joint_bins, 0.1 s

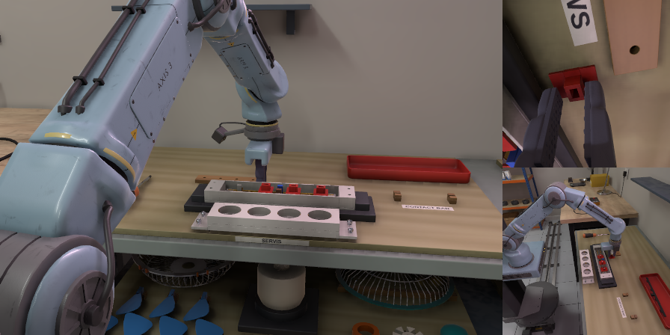R joints 9 48 -2 78 -15 64 61, 663 -110 35, 0 0 -100, 100 0 0, 20. Torso joints 430. Base. Camera -241 -236 367, 94 15 -32, 16 -99 -1

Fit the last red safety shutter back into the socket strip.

128 128 128 129 129 126 129 69 128 128 128 128
